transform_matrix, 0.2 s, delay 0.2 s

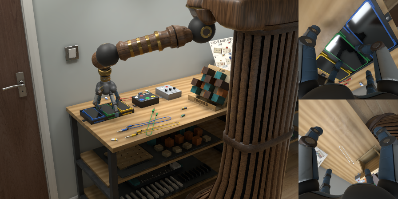R 411 -496 283, 0 0 -100, 0 100 0, 195, tips 0 -110 179, 109 0 179, 0 109 179, -109 0 179. L 625 480 41, -1 -1 -100, 0 100 -1, 64, tips 0 42 178, 116 0 177, 0 -42 178, -116 0 177. Base. Camera -1158 1356 938, 77 -51 -39, -55 -83 -1
right matrix: -1.000 0.000 -0.002 0.411 0.000 1.000 0.000 -0.496 0.002 0.000 -1.000 0.283; gripper: 0.195; thumb: 0.000 -0.110 0.179; index: 0.109 0.000 0.179; middle: 0.000 0.109 0.179; ring: -0.109 0.000 0.179
left matrix: -1.000 -0.005 -0.005 0.625 -0.005 1.000 -0.005 0.480 0.006 -0.005 -1.000 0.041; gripper: 0.064; thumb: 0.000 0.042 0.178; index: 0.116 0.000 0.177; middle: 0.000 -0.042 0.178; ring: -0.116 0.000 0.177
base: 0.000 0.000 0.000

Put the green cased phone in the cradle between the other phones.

right matrix: -1.000 0.000 -0.001 0.411 0.000 1.000 0.000 -0.496 0.001 0.000 -1.000 0.283
left matrix: -1.000 0.004 -0.006 0.627 0.004 1.000 -0.005 0.479 0.006 -0.005 -1.000 0.041; gripper: 0.049; thumb: 0.000 0.027 0.172; middle: 0.000 -0.021 0.170
